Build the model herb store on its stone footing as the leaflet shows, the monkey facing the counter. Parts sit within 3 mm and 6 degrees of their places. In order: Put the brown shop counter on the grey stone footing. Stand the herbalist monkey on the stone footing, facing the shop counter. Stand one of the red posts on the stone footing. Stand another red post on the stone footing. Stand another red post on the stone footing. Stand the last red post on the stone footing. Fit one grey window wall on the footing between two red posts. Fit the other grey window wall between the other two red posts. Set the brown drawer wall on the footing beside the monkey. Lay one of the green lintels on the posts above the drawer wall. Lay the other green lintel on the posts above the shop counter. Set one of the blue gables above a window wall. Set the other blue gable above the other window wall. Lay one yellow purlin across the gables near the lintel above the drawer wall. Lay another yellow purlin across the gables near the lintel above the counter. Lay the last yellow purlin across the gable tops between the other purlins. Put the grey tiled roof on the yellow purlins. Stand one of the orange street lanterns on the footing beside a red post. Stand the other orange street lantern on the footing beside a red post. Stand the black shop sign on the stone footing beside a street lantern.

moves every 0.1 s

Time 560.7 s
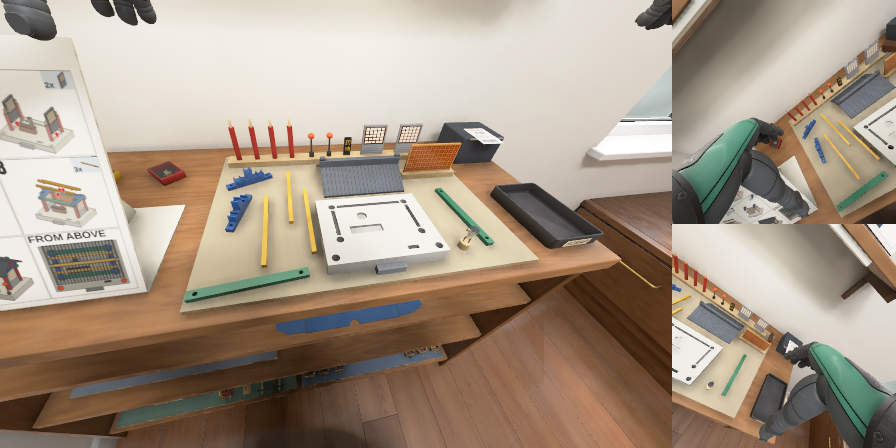C544 R584497315500600499485501599096t515488623i521606624m504606625r487607622l472604602e620497230 L458503303500600499515499401096t515512623i521394624m504394625r487393622l472396602e395493242 E491524

hold
R500496498 L500495499e501503506
R500487497501500500500e501489497 L500487497501500500500e502504514
R501477496e502478495 L500478496e505500517
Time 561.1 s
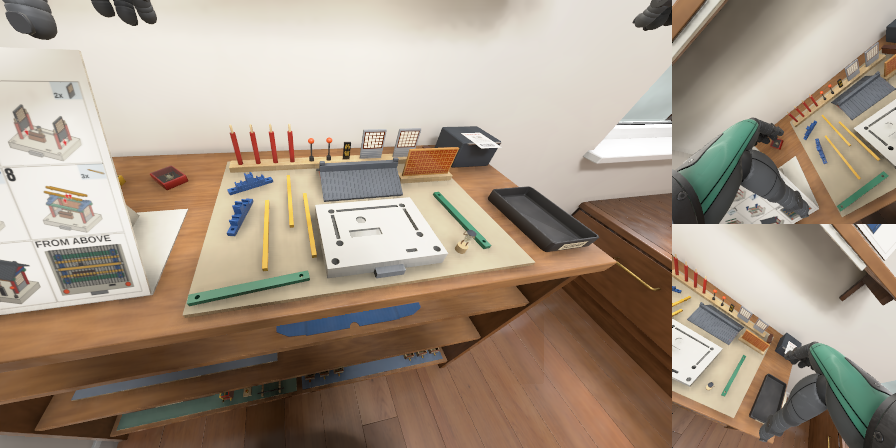C543 R584497316500600500485500599096t515488623i521606624m504606625r487607622l472604602e620499231 L458502304500600500515500401096t515512623i521394624m504394625r487393622l472396602e395498246 E491524

R501472496e501470494 L501472496e508495515
R500473498e499468494 L500473498e510494514
R499476502e498469495 L500477501e511495513
R499481504e499472496 L499483504e510496511
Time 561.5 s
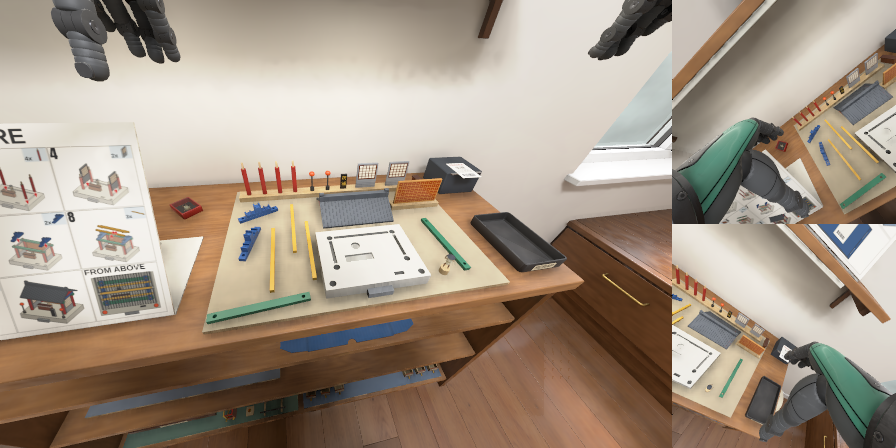C539 R583500322500600500485500599096t515488623i521606624m504606625r487607622l472604602e619500236 L457505310500600501515500401096t515512623i521394624m504394625r487393622l472396602e398509259 E491524

R500490504499500500500e502478497 L499491504499500500500e506496505
R500498503 L500498503
L500501502
R500502501
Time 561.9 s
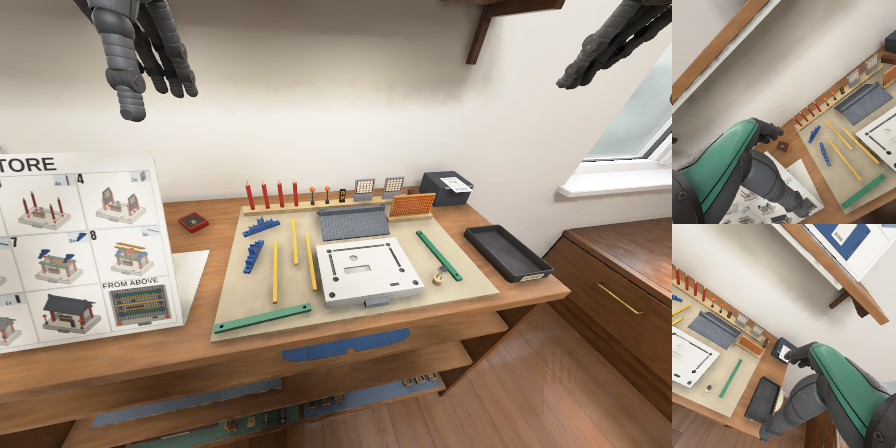C538 R582505326500600499485501599096t515488623i521606624m504606625r487607622l472604602e619500239 L456511315500600500515500401096t515512623i521394624m504394625r487393622l472396602e399515263 E491524

hold
hold
R491505499r500498500l500499501 L492506497t500499500r500502500l500501501e491501491
R481514500t500505501i500498501m500499500 L483515496t500495502i500503501m500502500e480503481
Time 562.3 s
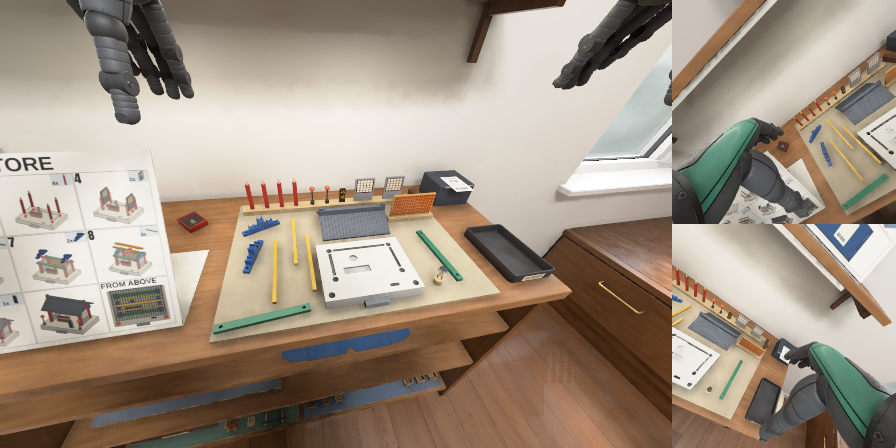C538 R580507327500600499485501599096t515488623i521606624m504606625r487605622l472604603e618500239 L454512314500600500515500401096t515511623i521394624m504394625r488394622l472396603e397515262 E491524

R470524501t500502501m500498500 L471525496t500499500i500502500e470505469
R462530502t500505501i500497501m500497500 L464531495i500501500e466508460
R459533503t500498500i499500500m500499500 L460534494e467514459
R458533502i500501500e498497504 L461534494500499500500i500499500e473520462
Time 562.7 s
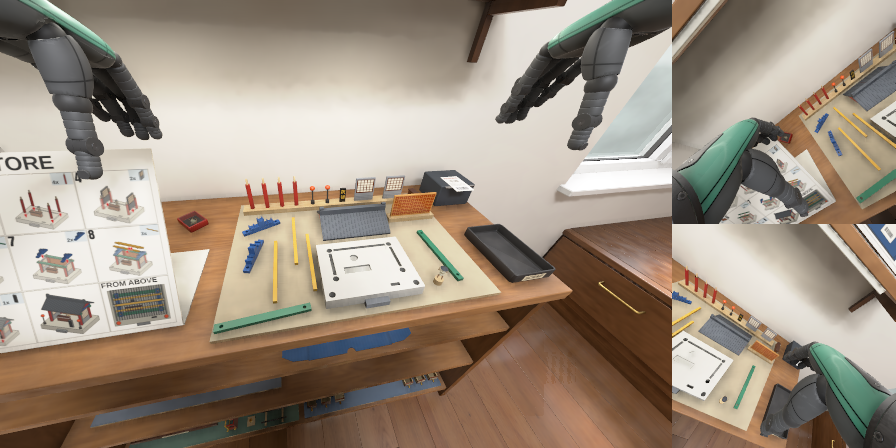C538 R564519327501600499485501599096t515491624i521604625m504604625r488605622l472603603e618499240 L439526312500600500515500401096t515511623i521396624m504396625r488395622l472397603e384518246 E491524

R459533502e493489508 L465531495
R460533503501500501500e489484509 L471526496
R464529502 L478519497
R469525501 L485513498
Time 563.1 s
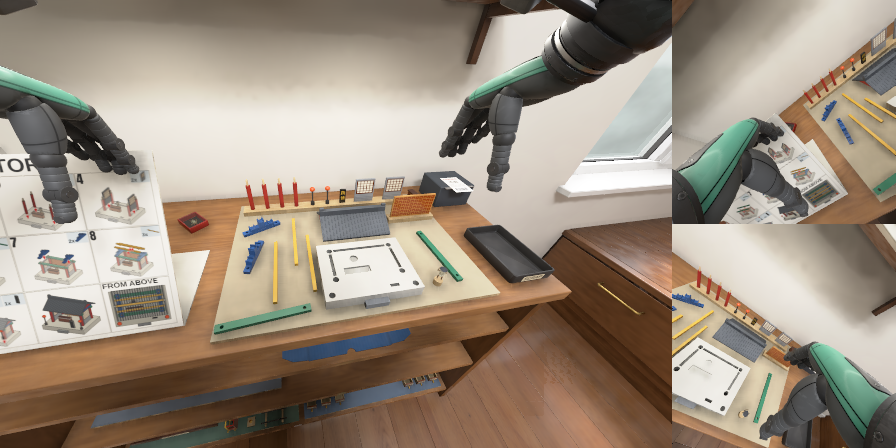C538 R548533328501600500485500599096t515489623i521603625m504604625r488605622l472603603e614494244 L428536311500600500516500401096t515511623i521396625m504396625r488395622l472397603e377526234 E491524

R477518502 L493506500
R486512502
R493506500
hold
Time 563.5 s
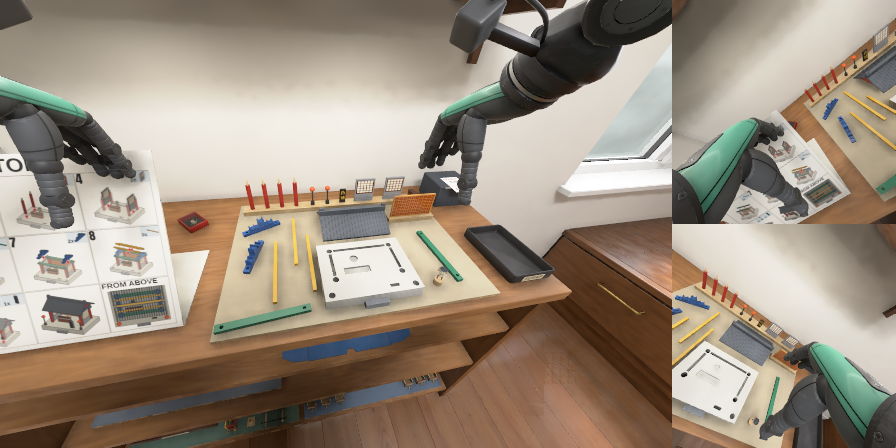C538 R542538329500600500485500599096t515489623i521603625m504604625r488605622l472603603e610490247 L427538311500600500516500401096t515511623i521396625m504396625r488395622l472397603e376527232 E491524

R500499499500499500500
R501499500
hold
hold
hold
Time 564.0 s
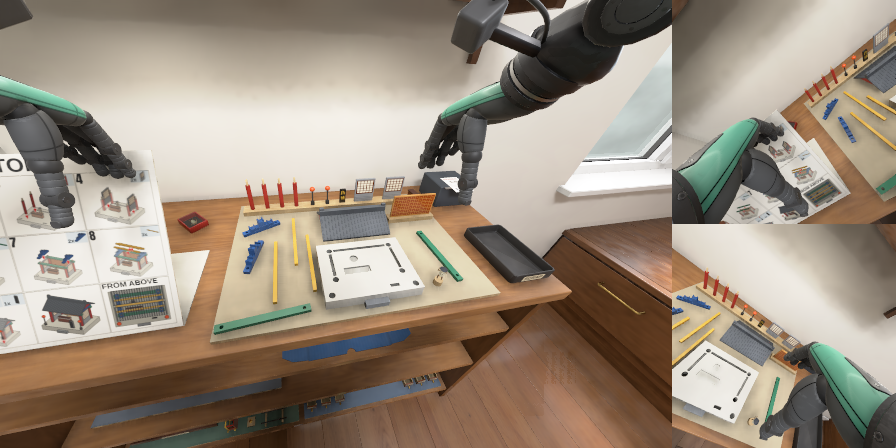C538 R543537329500600500484500599096t515489623i521603625m504604625r488605622l472603603e610490247 L427537311500600500516500401096t515511623i521396625m504396625r488395622l472397603e376527232 E491524

B501496500
B503486502
B507471505
B510457507
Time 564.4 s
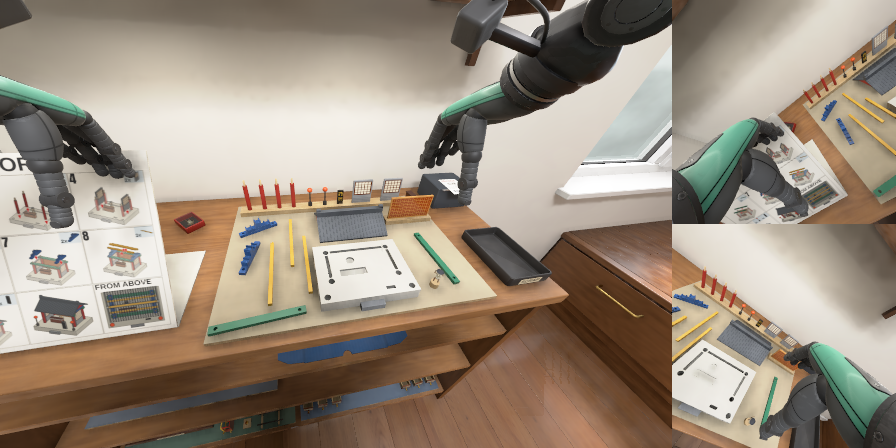C537 R543537329501600500484500599096t515489623i521603625m504604625r488605622l472603603e612490248 L427538311501600500516500401096t515511623i521396625m504396625r488395622l472397603e378527233 E491524

B512447507
B513443507
B513445508
B511453507
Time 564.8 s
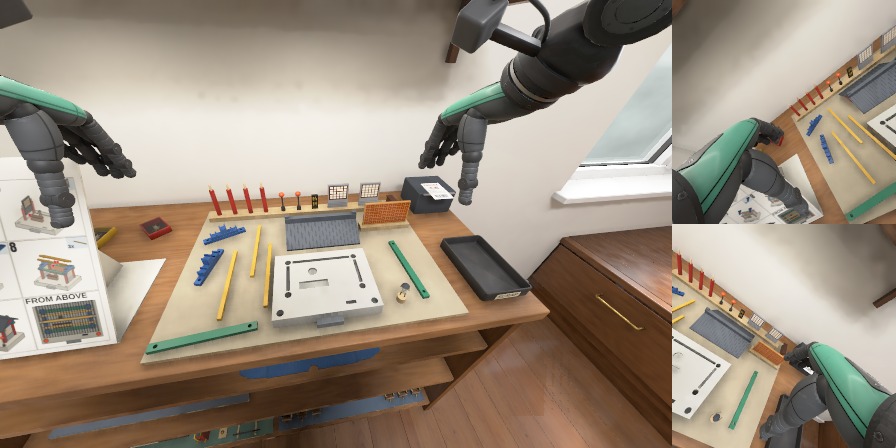C538 R543538329500600500484500599096t515489623i521603625m504604625r487605622l472603603e609490247 L427537311500600500516500401096t515511623i521396625m504396625r488395622l472397603e375527232 E491524

B508464505
B505478503
hold
hold
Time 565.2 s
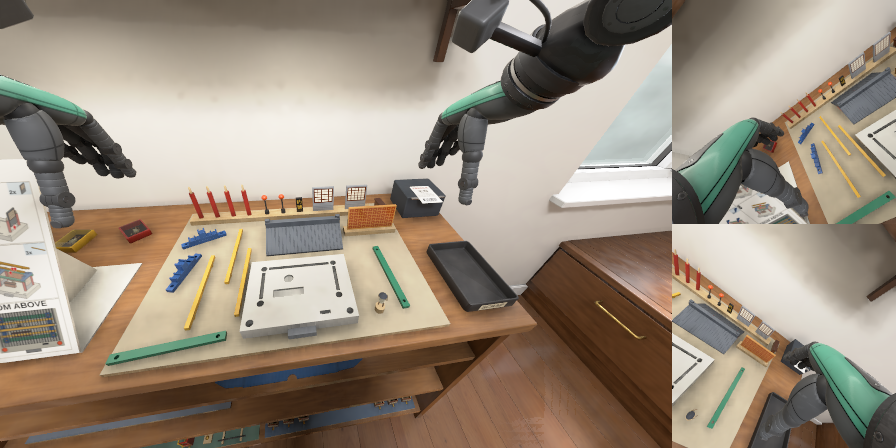C538 R543538329500600500484500599096t515489623i521603625m504604625r487605622l472603603e609490246 L427537311499600499516500401096t515511623i521396625m504396625r488395622l472397603e375527232 E491524

hold
hold
hold
hold
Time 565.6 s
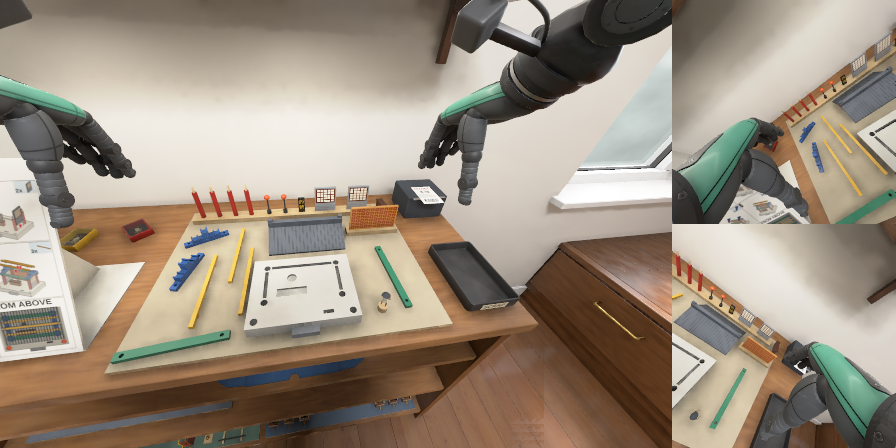C538 R543537329500600500484500599096t515489623i521603625m504604625r488605622l472603603e610490247 L427537311500600500516500401096t515511623i521396625m504396625r488395622l472397603e376527232 E491524

hold
hold
hold
E511510
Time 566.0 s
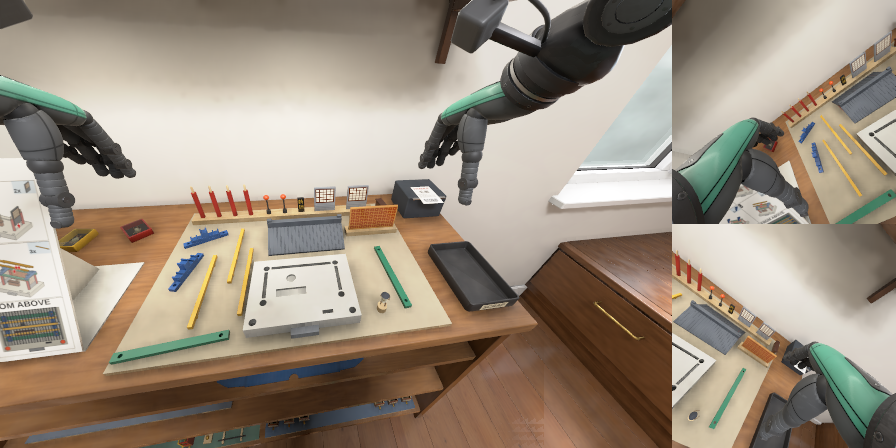C538 R543537329500600500484500599096t515489623i521603625m504604625r488605622l472603603e610490247 L427537311500600500516500401096t515511623i521396625m504396625r488395622l472397603e376527232 E491524

E528526
E539537
E534532
hold
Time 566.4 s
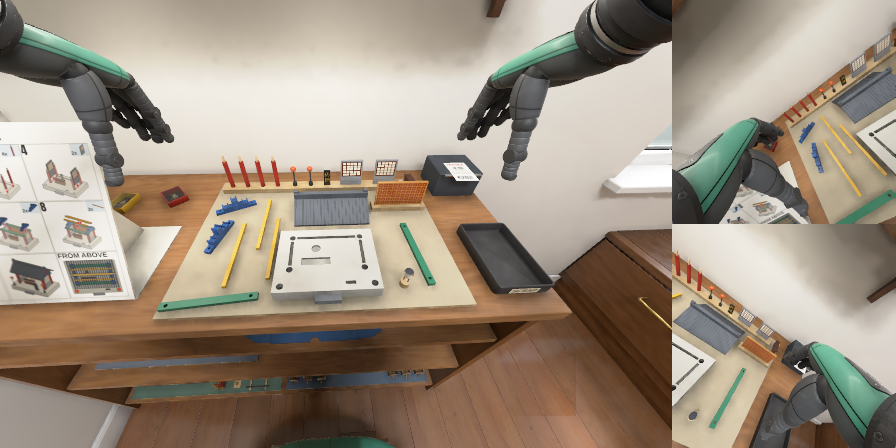C545 R555535324500600500496500600096t515489623i521603625m504604625r488605622l472603603e612488235 L438535320500600500504500400096t515511623i521396625m504396625r488395622l472397603e378524248 E498531

hold
hold
hold
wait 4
Ri501502500m501501500r500485501l501495502
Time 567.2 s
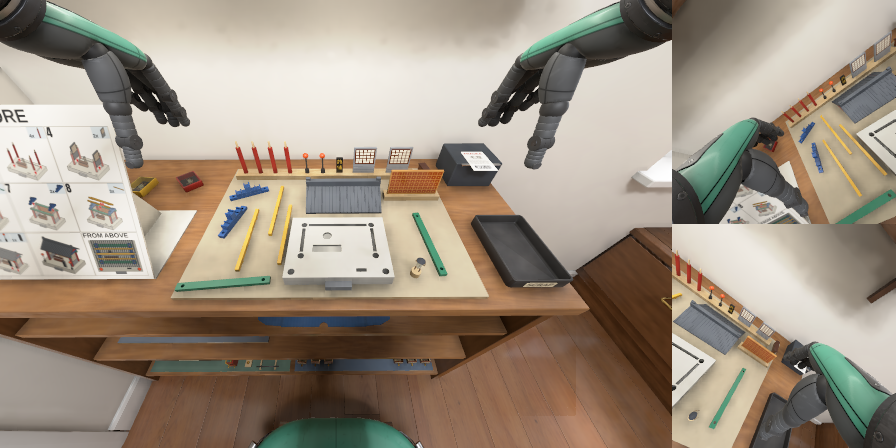C546 R558534323500600500499500600096t515489623i521603625m504604625r488605622l472603603e612487232 L440534322500600500501500400096t515511623i521396625m504396625r488395622l472397603e379523252 E500533

Rt500499500i502502499r500457491l503471506
Ri502502499m502502500r502439463l506443491
Rt500499500r503456447l506444462
Ri501501500r502481460l504469455
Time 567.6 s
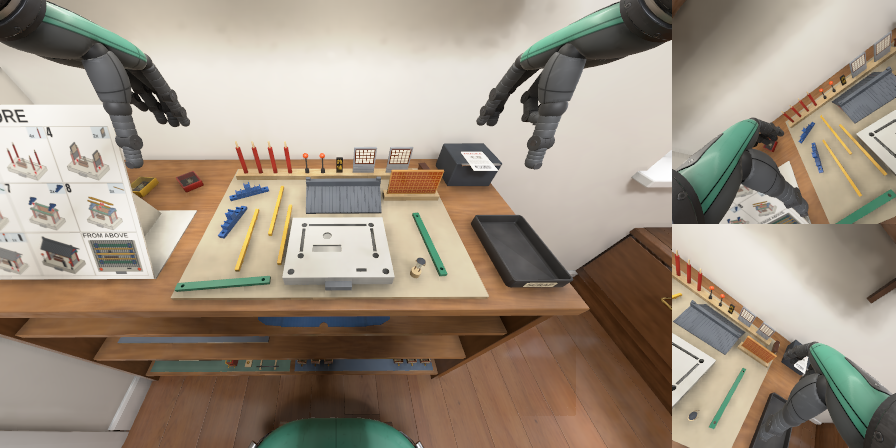C546 R558534323500600500499500600096t515488623i523605624m506606625r489542586l478544592e612487232 L440534322500600500501500400096t515511623i521396625m504396625r488395622l472397603e379523252 E500533

Rr501498484l501494468
Rl500502488
Rr500501496l501501496
R500500501500501500500t500508501i500493501m500496500 L500499499500501500500t500494501i500506501m500504500r500504500l500501501
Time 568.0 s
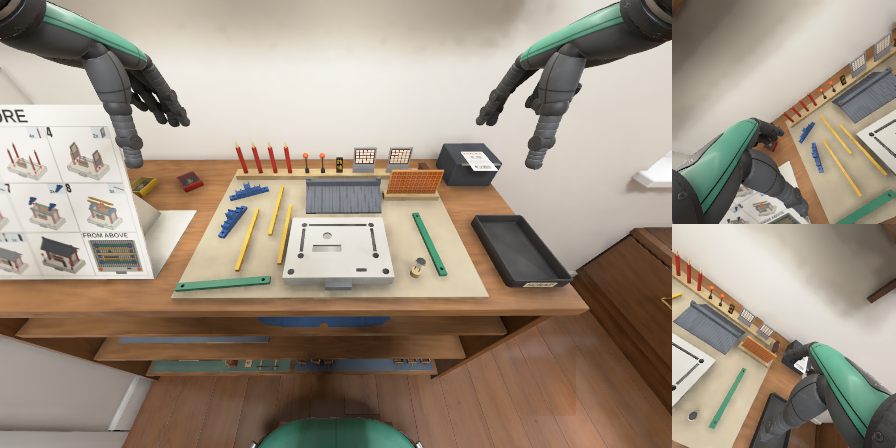C546 R558534323500600500499500600096t515488623i524606624m506606625r490540569l479539561e612487232 L440534322500600500501500400096t515511623i521396625m504396625r488395622l472397603e379523252 E500533

R500499506500504501500t500514501i500488501m500491500l500500499 L501498497500504500500t500488501i500512501m500510500r500509500l500505503
R501501511500509502500t500515501i500486501m500488500 L502499494500508500500t500487501i500513500m500512500r500512500l501508504
R501506518500514503500t500512500i500488500m500488500 L503502491500513500500i500510500m500512500r500512500l501510504
R502511523501517503500t500512500i500489500m500488500 L504505489500517500500i500511500m500512500r500512500l500510504
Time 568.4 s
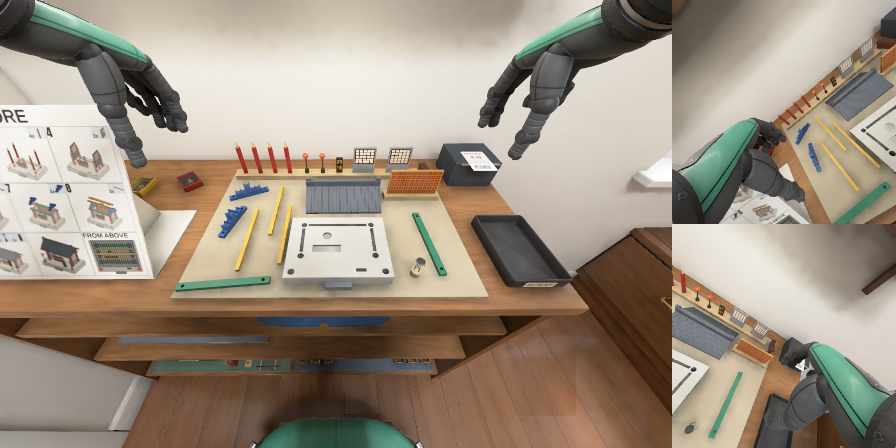C546 R558535327498600500511500599072t515504624i524590626m506594625r490540567l479539560e608484235 L441534320500600500489499401072t515496626i521410625m504408625r488408622l473405607e377524250 E500533

R502514527501518503500t500514500i500489500m500488500e487494524 L504507488500518500500t500497498i500512500m500512500r500512500l500509502
R502516528501519503500t500513500i500489500m500488500e492504530 L505509486500519500500t500492500i500511500m500512500r500512500l500511501
R503518528501519504500t500511500i500488500m500488500e494508532 L505511486500519500500t500489500i500511500m500512500r500512500l500512500
R503519528502519503500t500509500i500488500m500488500e493510532 L505512486500519500500t500489500i500505500m500511500r500510500l500511500
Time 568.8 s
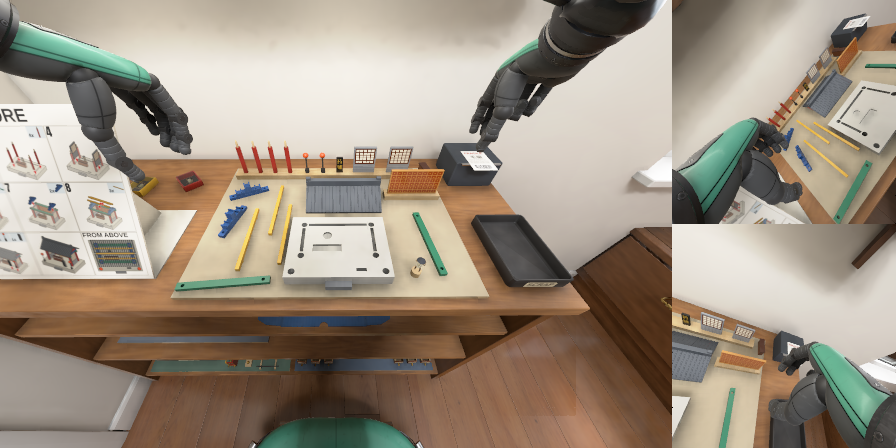C546 R559542339493600502538501593042t515520625i524575626m506578625r490540566l479539560e604484246 L443538314499600500463500407050t515489625i521425626m504424625r488423622l473420609e375526243 E500533

R502519528502519503500t500508500i500494500m500488500e492512532 L505511486500518499500t500490500i500506500m500505500r500505500l500504500
R502521528502520503500t500503500i500495500m500495500e491515533 L505513486500518499500i500502500m500501500r500503500l500505500
R502521528503520503500t500499500e491516532 L505514487500518500500t500492499i500508499m500503499
R502521528503519503500t500505499i500494499m500497499r500500499l500500499e490518531 L505514487500518500500t500498500i500501500m500501500l500502500
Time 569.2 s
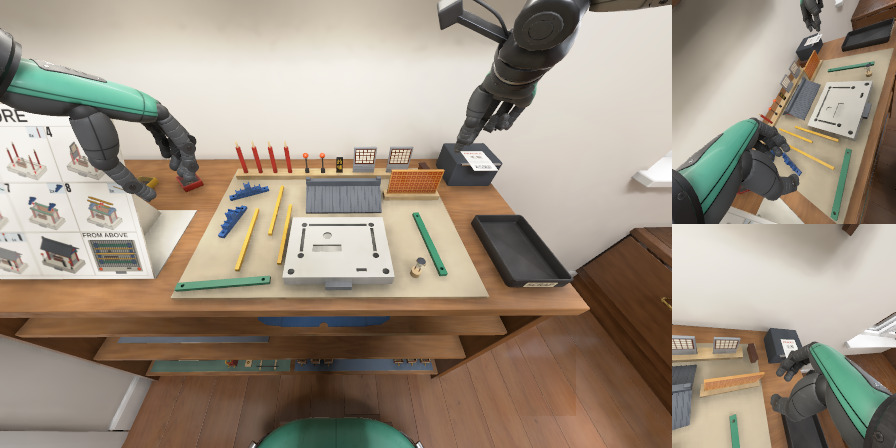C546 R560551351491599507563500578027t515526625i524567626m506569625r490540566l479539560e600490260 L446544309500600500439500421033t515479625i521431625m504430625r488430622l472427609e373528237 E500533

R502521528503519503500t500501500i500499500m500499500l501500500e488521531 L504513488499516500500t500496500i500502500m500501500l500501500
R502522528503519502500t500506499i500498499m500497499l500500499e487524531 L503513490499513500500t500499500i500497500
R502523529503519502500t500499500i500502500m500499500l500500501e485525530 L502511494500509500500i500499500
R502523529503519502500e483526528 L501508496500505500500
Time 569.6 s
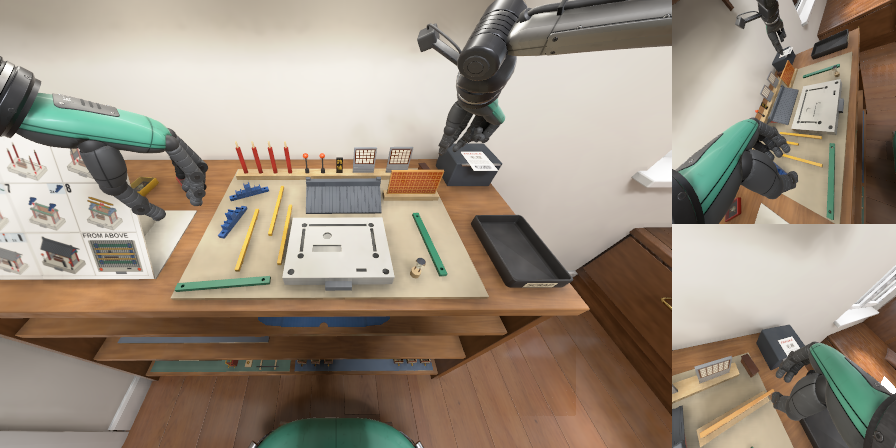C546 R560560364490599514582500557021t515530624i524565625m506566625r490540566l479539559e594499273 L447549304500600500425500434030t515476624i521431625m504431625r488430622l472428609e372529234 E500533

R501523527503518502500e482529527 L501505498
R500521526504516501500e488547527 Le500499500
R501518521504514501500e495562522
R505513510502509501500e499546512
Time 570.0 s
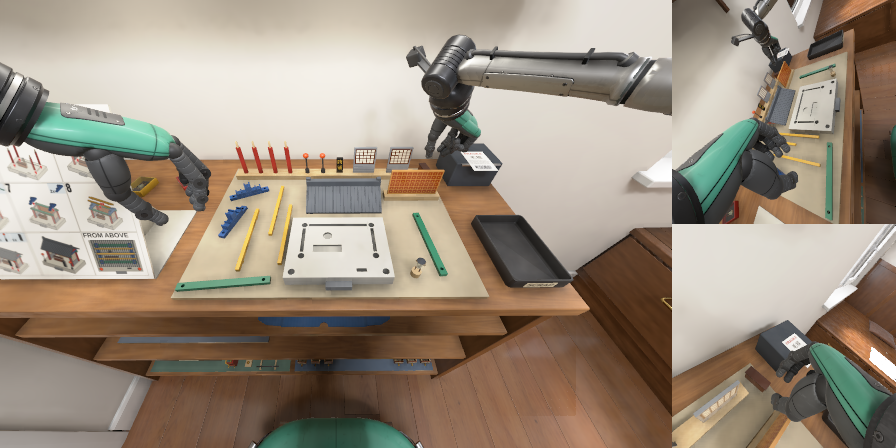C546 R561569375492598520593500536024t515527624i524566625m506566625r490540566l479539560e589518285 L447550304500600500424500435030t515476624i521431625m504431625r488430622l472428609e372529233 E500533

R504504503
R500498500501500500500
hold
hold
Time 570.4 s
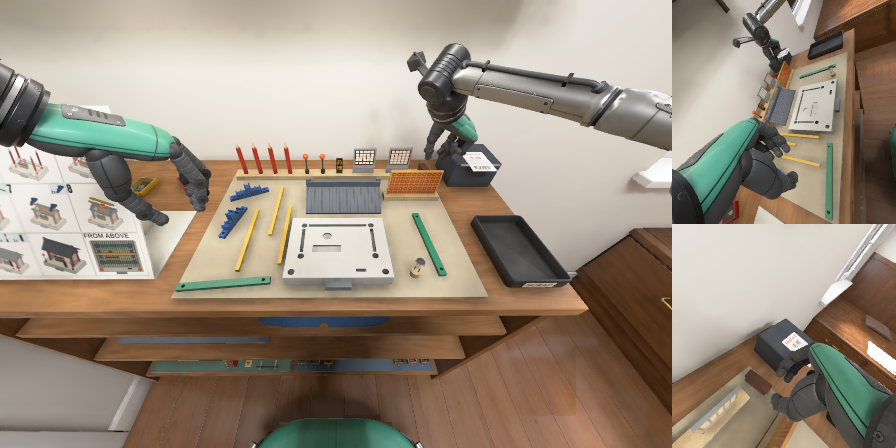C546 R561571376492597521594500533024t515527624i524566625m506566625r490540566l479539560e589523286 L447551304500600500424500435030t515476624i521431625m504431625r488430622l472428609e372529233 E500533

L500500500
hold
R501500499500501500500
hold
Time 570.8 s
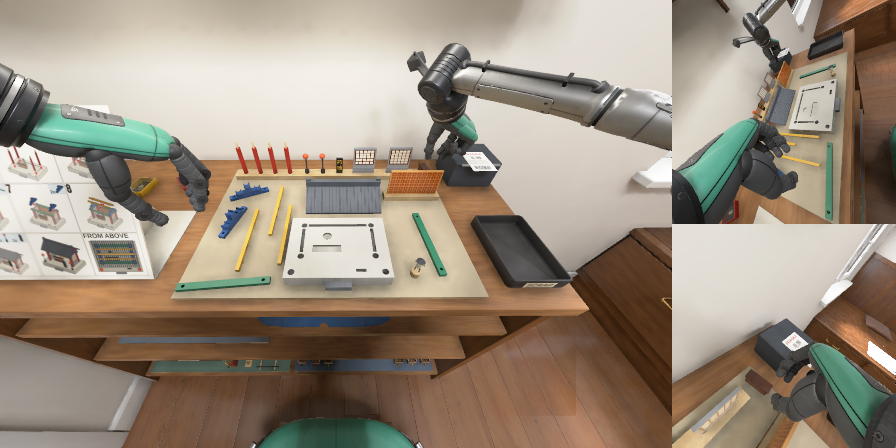C546 R561571376492597521594500533024t515527624i524566625m506566625r490540566l479539560e589523286 L447551304500600500424500435030t515476624i521431625m504431625r488430622l472428609e372529233 E500533

hold
hold
R500490500t500504500i500496500m500496500
R501480498e502496498
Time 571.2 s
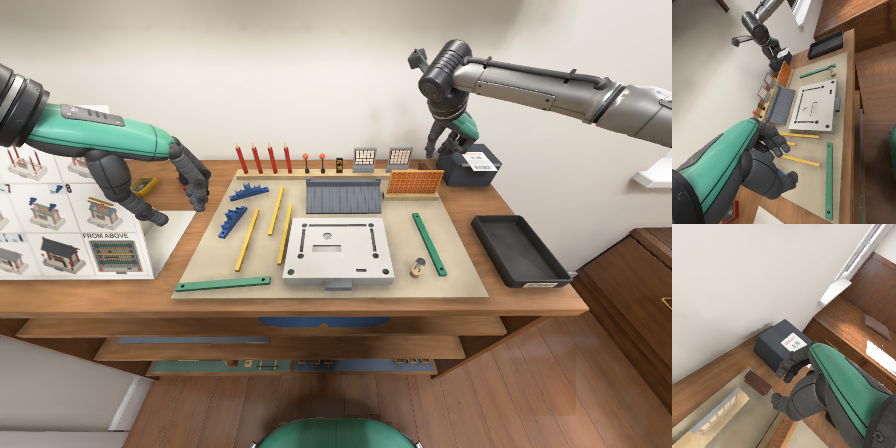C546 R562568376493597521595500533020t515529624i524564625m506564625r490540566l479539560e588522285 L447551304500600500424500435030t515476624i521431625m504431625r488430622l472428609e372529233 E500533

R505472488501501500500t500504500i500495500m500496500e510489493
R510472476501502500500t500504500i500495500m500496500e519480485
R515473464501503500500i500495500m500496500e526470476
R518476456501504500500t500504500i500495500m500496500e528469468
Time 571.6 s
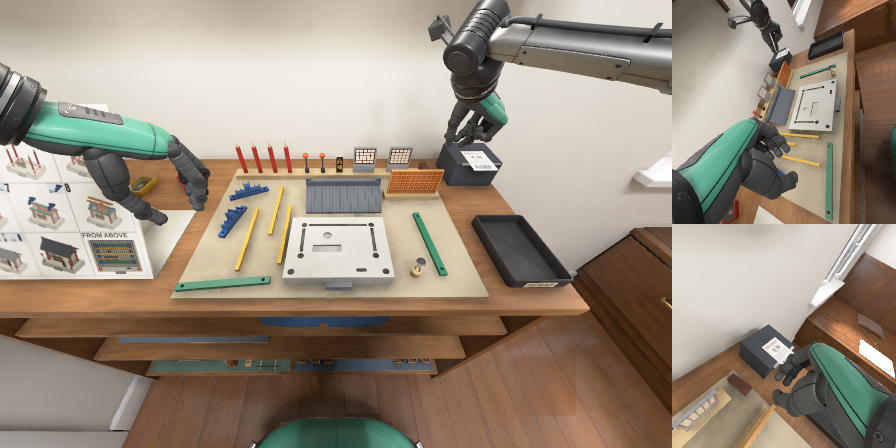C546 R566557364493597524596499529010t515534624i524558625m506559625r490540566l479539560e596514279 L447550304500600500424500435030t515476624i521431625m504431625r488430622l472428609e372529233 E500533

R520480451500504500500t500504500i500495500m500496500e530476466
R520482450500504500500t500504500i500495500m500496500
R520485450500504500500t500504500i500495500m500495500
R520484451500504500500t500504500i500496500m500495500e527495463
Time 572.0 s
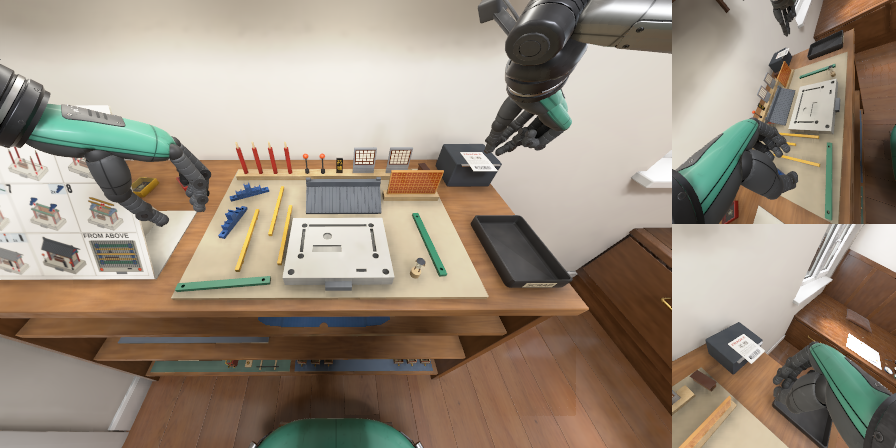C546 R575550344495597526597499524000t515539624i524552626m506553625r490540566l479539560e609508265 L447551304500600500424500435030t515476624i521431625m504431625r488430622l472428609e372529233 E500533

R521486450499504500500t500504500
R520488450500504500500t500504500
R518491454500504500500t500504499i499497499m500498499l500500499e520508466
R516495462500504500500t500509497i498495498m500495498r500500498l500500497e515506470
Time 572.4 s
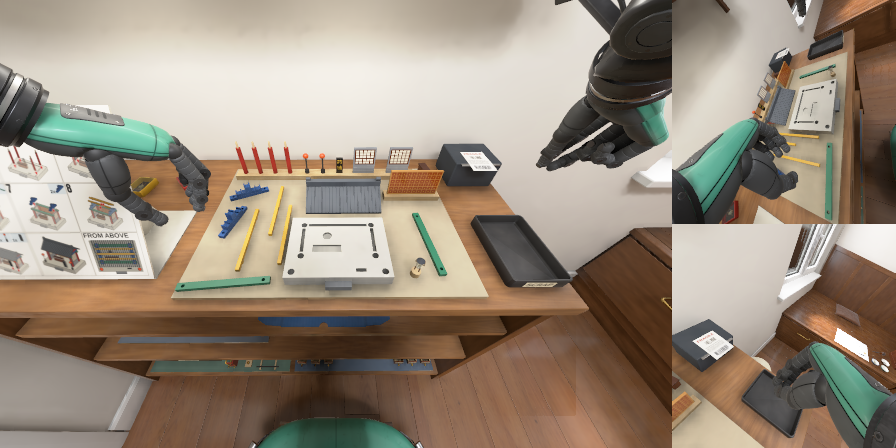C546 R583545324496596527598499519000t515542624i524551626m506551625r490540566l478539559e619509249 L447550304500600500424500435030t515476624i521431625m504431625r488430622l472428609e372529233 E500533

R511500473i499495498r500500497l501500497e510507479
R507504483499501500500t500503499i500498499m500498499r500500497e507510488
R503503492r500500497l501501498
R501501498l500501498
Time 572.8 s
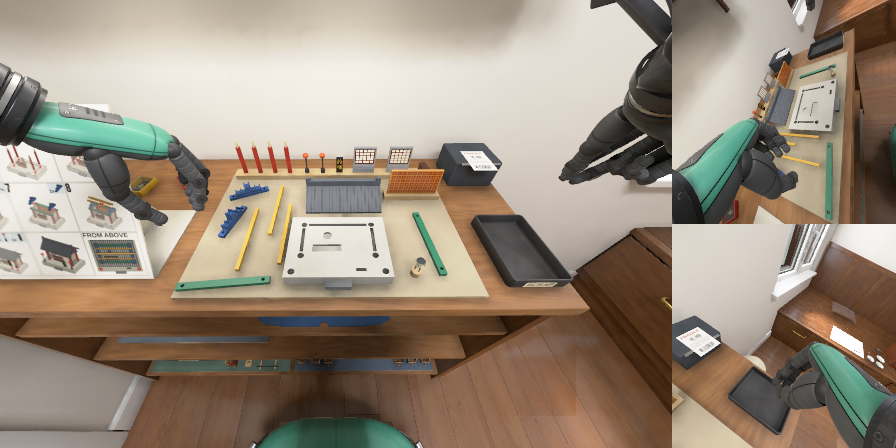C546 R585546318497596527599499517000t515542624i524550625m506550625r490540562l479540556e622513243 L447550304500600500424500435030t515476624i521431625m504431625r488430622l472428609e372529233 E500533

Rr500501498
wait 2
R501500499
R502500499500501500500
R504499499500502500500
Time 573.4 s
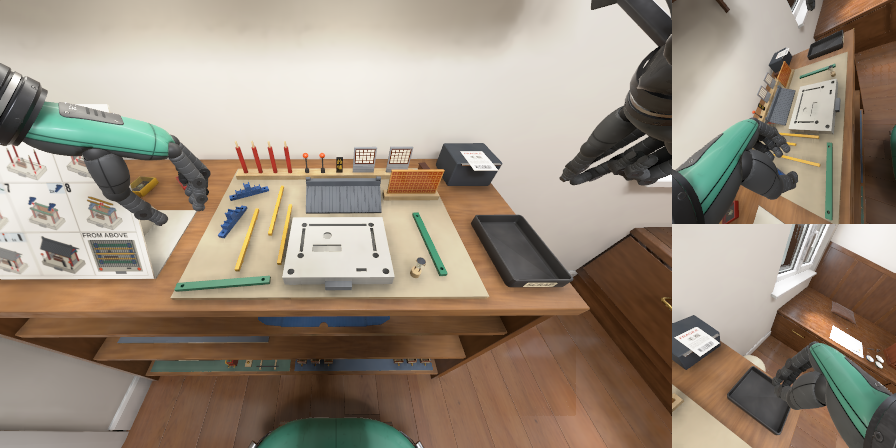C546 R586546318497596526599499517000t515542624i524550625m506550625r490541561l479540555e622513242 L447550304500600500424500435030t515476624i521431625m504431625r488430622l472428609e372529233 E500533

R506498498500502500500
R508498498500502500500e501498494
R509499497500503501500e502498492
R511498496501504501500e502500492
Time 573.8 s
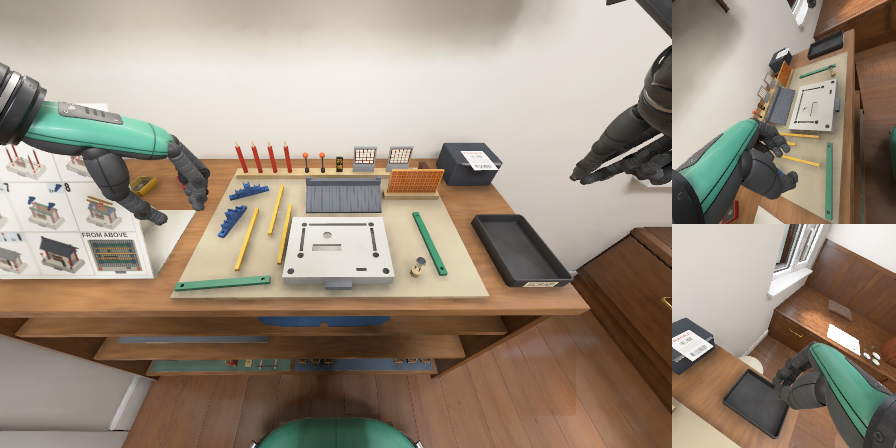C546 R589545317497596526599499513000t515542624i524550625m506550625r490541561l479540555e623512240 L447550304500600500424500435030t515476624i521431625m504431625r488430622l472428609e372529233 E500533

R512499496501504501500e503500490
R514499495500505501500e502501492
R515499495500505502500e503503490
R515500494500505502500e503503489
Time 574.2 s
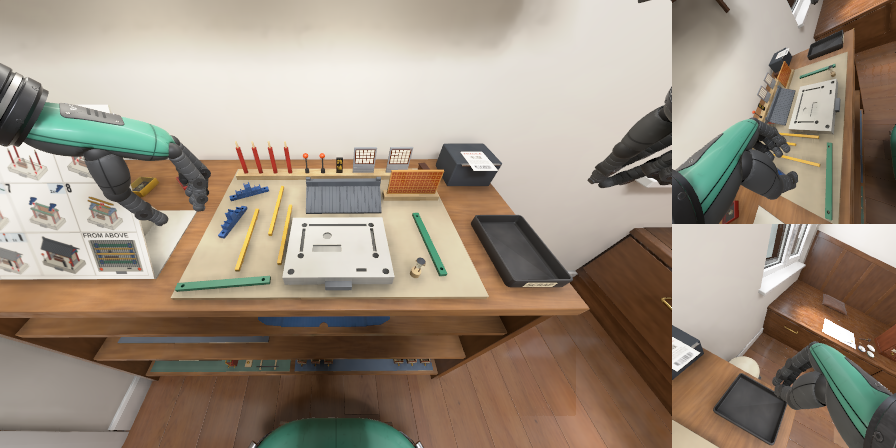C546 R595545315497596527600502506000t515542624i524550625m506550625r490541561l479540555e624513236 L447550304500600500424500435030t515476624i521431625m504431625r488430622l472428609e372529233 E500533

R516501494501506503500e504506488
R516502494501506503500e504508489
R515503494500506504500e504508489
R514504493500505505500e503508489
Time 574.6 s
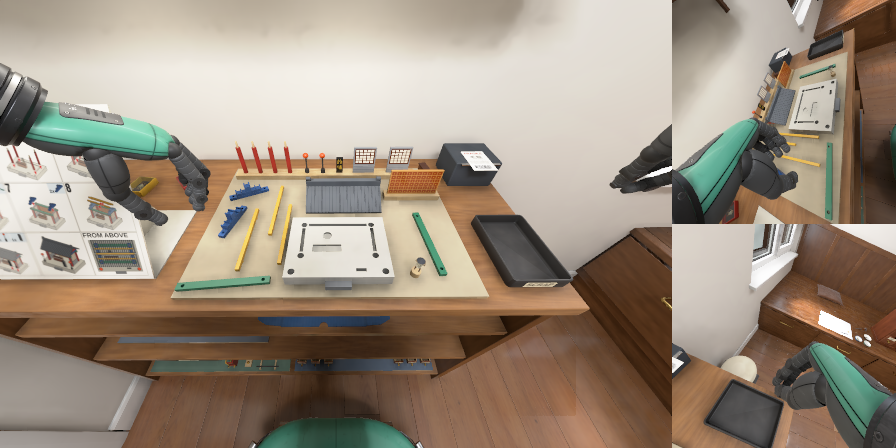C546 R601546313494596529600507498000t515542624i524550625m506550625r490541561l479540555e626516231 L447550304500600500424500435030t515476624i521431625m504431625r488430622l472428609e372529233 E500533

R512505494500505505500e504511490
R510506495500504505500e503511492
R508508496500504506500e503513493
R506508497500503507500e502514495
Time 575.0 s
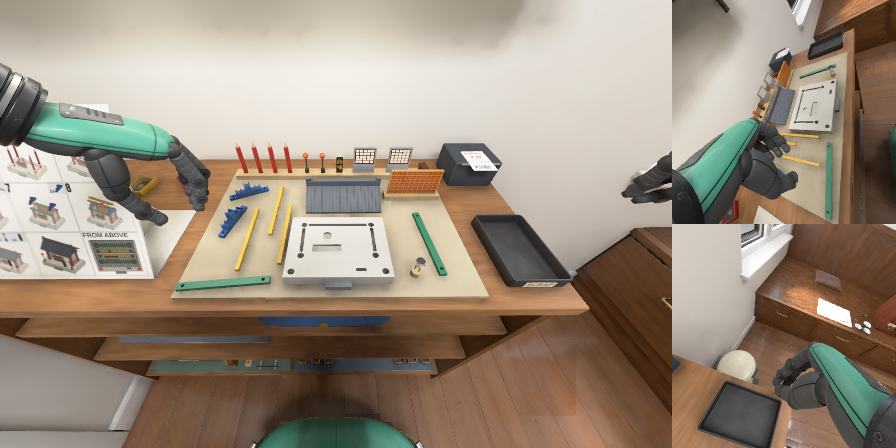C546 R605549311488595529599515492000t515542624i524550625m506550625r490541561l479540555e627522228 L447550304500600500424500435030t515476624i521431625m504431625r488430622l472428609e372529233 E500533

R503509499500503507500e502514497
R500510500500502507500e501514500 Le500500501
R496510502500500507500e500514503
R492509504500499507500e500514504
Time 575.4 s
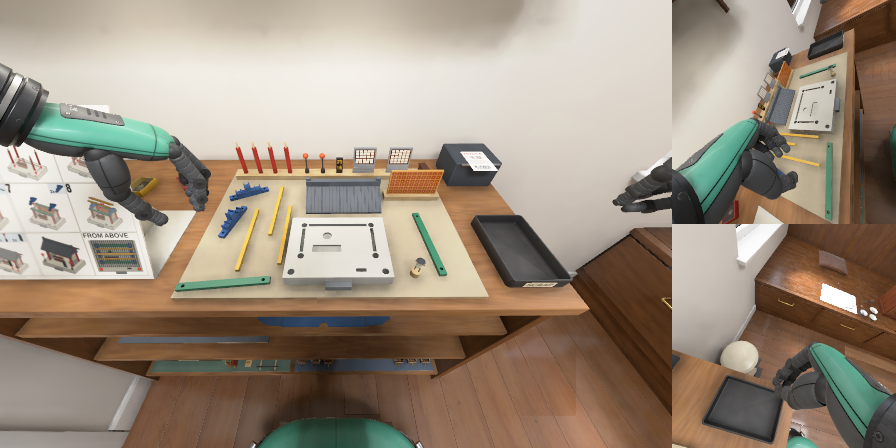C546 R605553311479593530596526490000t515542624i524550625m506550625r490541561l479540555e628528228 L447550304500600500424500435030t515476624i521431625m504431625r488430622l472428609e372529233 E500533

R489509505500498507500e500516509
R487507508500497506500e499513512
R484504510500496505500e499509512
R481504510500496505500e498508514
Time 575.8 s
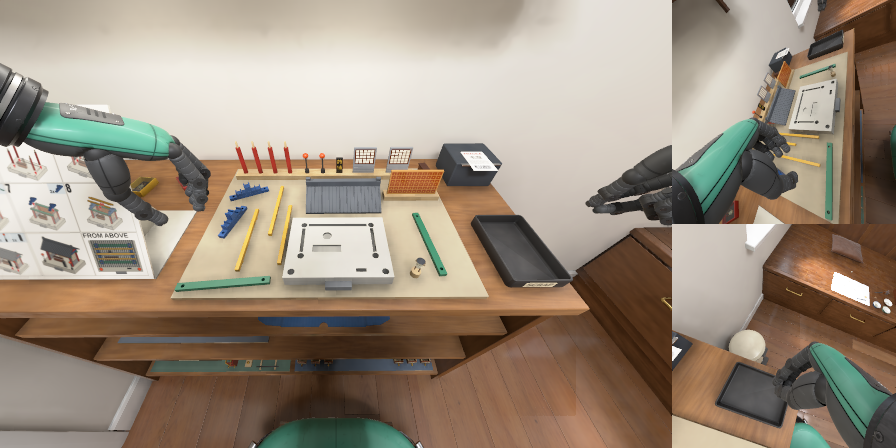C546 R599556314469591529594534493000t515542624i524550625m506550625r490541561l479540555e627534232 L447550304500600500424500435030t515476624i521431625m504431625r488430622l472428609e372529233 E500533

R479503510499495504500e497506517
R478500511500494503500e496503518
R477498511500493502500e496501518
R477496511500493500500e495498520
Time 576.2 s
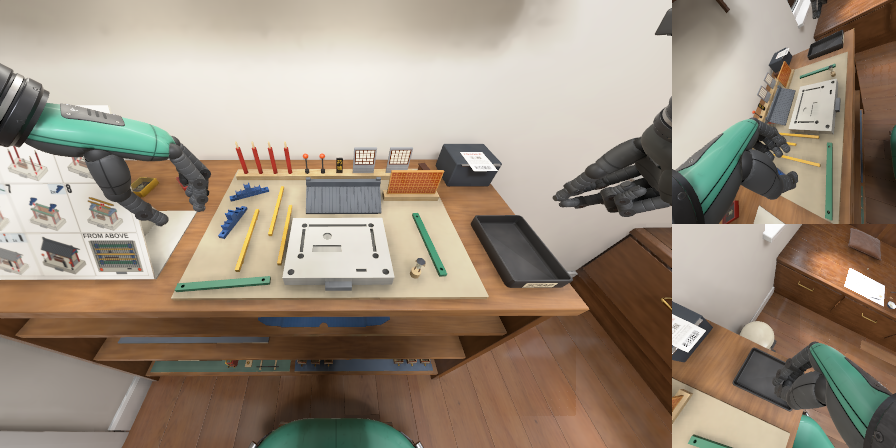C546 R589556318463589525592538501000t515542624i524550625m506550625r490541561l479540555e626535239 L447550304500600500424500435030t515476624i521431625m504431625r488430622l472428609e372529233 E500533

R477495510500494499500e495494519
R478493510501494498500e495492517
R479492509501494497500e494489517
R481491507500494496500e493486517
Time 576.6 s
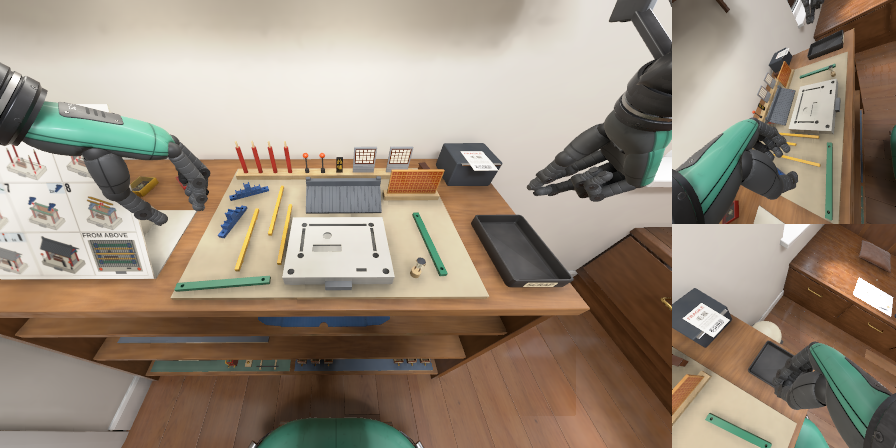C546 R580554323463590522593535510000t515542624i524550625m506550625r490541561l479540555e623532248 L447550304500600500424500435030t515476624i521431625m504431625r488430622l472428609e372529233 E500533

R484490506501495495500e494483513
R486489506501495495500e493483513
R488488505501496494500e494483511
R491489504501497493500e494482509
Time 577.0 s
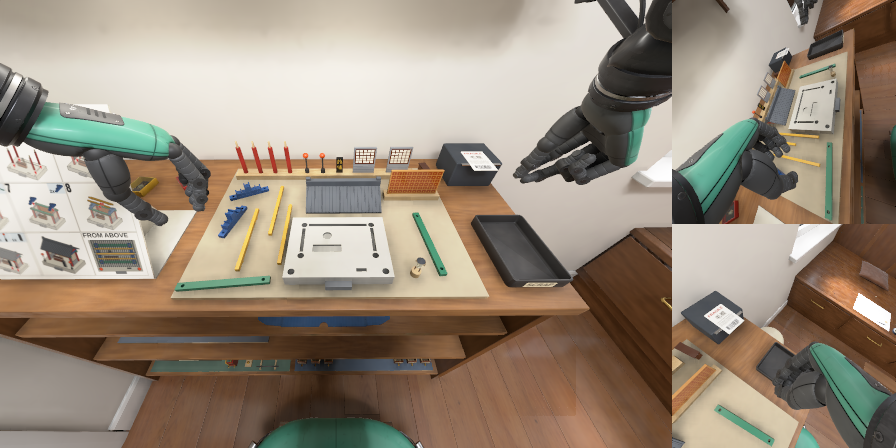C546 R574549325469593520595528517000t515542624i524550625m506550625r490541561l479540555e620525253 L447550304500600500424500435030t515476624i521431625m504431625r488430622l472428609e372529233 E500533

R494488504501498493500e494480507
R496488503501499493500e494479504 Le500498499
R498489502502499493500e495480501
R499489502502499493500e494482502
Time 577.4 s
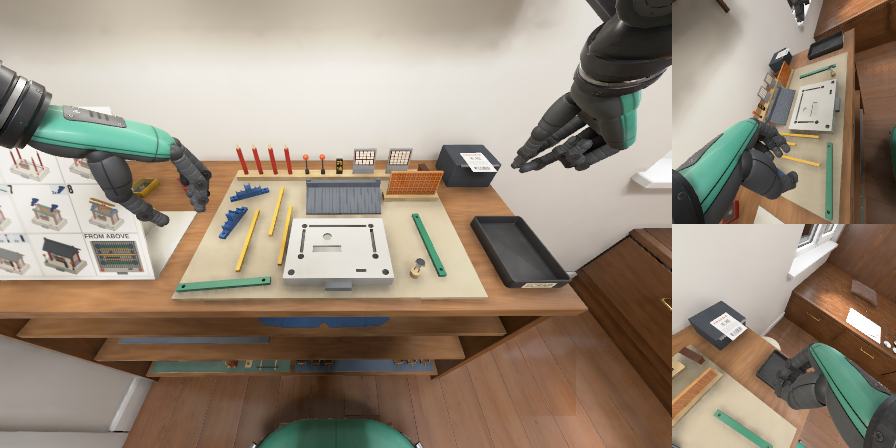C546 R573545327479595522597517519000t515542624i524550625m506550625r490541561l479540555e618517255 L447551304500600500424500435030t515476624i521431625m504431625r488430622l472428609e372529233 E500533

R501488502501500494500e494482501
R502489501501501494500e495484500
R503490500501501494500e496486499
R503491500501501495500e496486498
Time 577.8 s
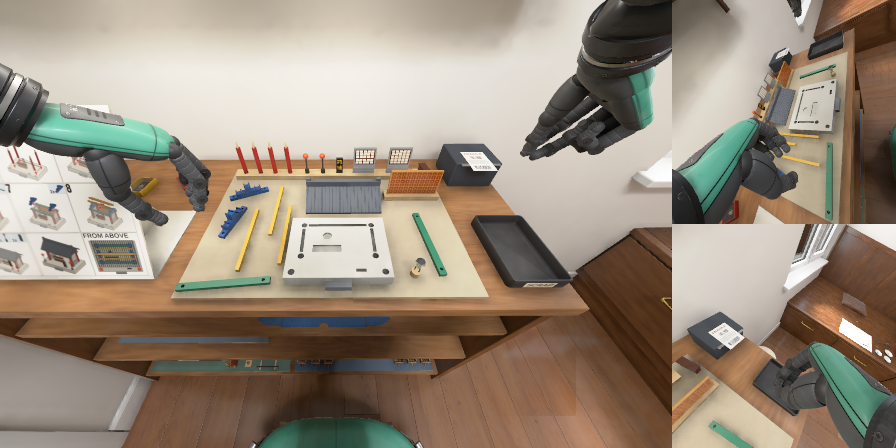C546 R574541327488596523598508519000t515542624i524550625m506550625r490541561l479540555e616510255 L447550304500600500424500435030t515476624i521431625m504431625r488430622l472428609e372529233 E500533

R504491500501501496500e497488497
R504492500501501496500e497489497
R504493499501501496500e497491498
R503495499501501497500e498494498
